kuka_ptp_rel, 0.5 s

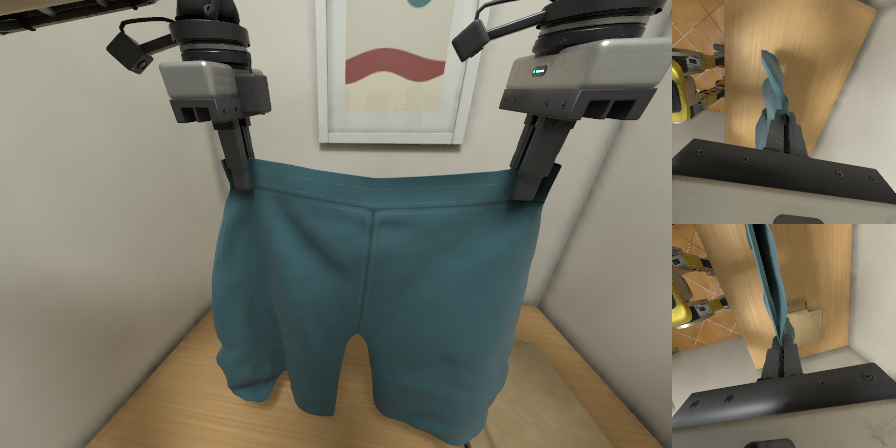R joints 143 33 -104 87 -53 103 -36, 405 -151 533, 14 0 -99, 99 0 14, 3. L joints 142 37 -103 88 -56 105 -39, 407 177 532, 14 0 -99, 99 -1 14, 4. Torso joints 483. Base. Head 9 23. Camera 132 14 593, 91 14 -39, 15 -99 0

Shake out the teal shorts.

R: GRIP(0.0)
L: GRIP(5.7)
